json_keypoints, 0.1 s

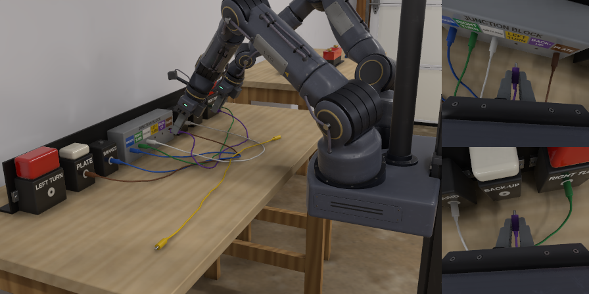R 627 -317 68, 51 -5 -86, -10 -100 0, 12. L 626 -36 72, 50 8 -86, 15 -99 -1, 12. Base. Camera -153 1259 530, 41 -85 -33, -90 -43 -2
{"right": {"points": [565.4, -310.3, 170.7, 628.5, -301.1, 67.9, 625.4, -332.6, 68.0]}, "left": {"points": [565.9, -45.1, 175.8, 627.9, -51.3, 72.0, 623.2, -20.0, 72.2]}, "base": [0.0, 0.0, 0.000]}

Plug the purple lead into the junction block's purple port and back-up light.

{"right": {"points": [576.6, -305.3, 157.7, 638.6, -297.2, 54.7, 638.0, -317.6, 54.8]}, "left": {"points": [577.1, -63.7, 161.7, 637.8, -71.2, 57.9, 637.1, -51.2, 58.0]}, "base": [-0.2, 0.0, 0.000]}
